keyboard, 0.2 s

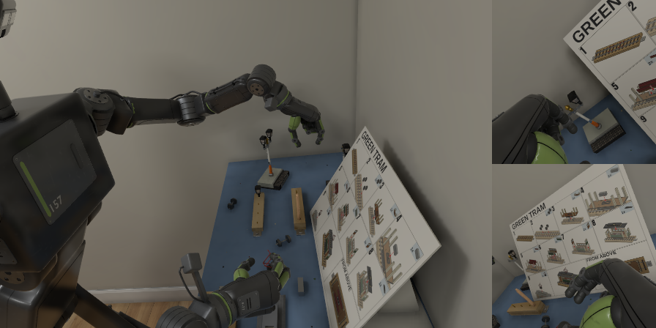R -40 504 483, 9 35 93, 100 0 -10, 30, tips 15 24 124, 24 69 125, 6 69 126, -10 40 66, -21 39 59. L 116 435 854, 4 100 7, -100 3 5, 25, tips 16 -19 124, 15 -74 125, 7 -44 74, -10 -40 66, -21 -39 59. Base. Camera 635, -7 49 87, 99 14 0

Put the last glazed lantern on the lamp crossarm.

L> a43 f22 w6 i2 e1 l1
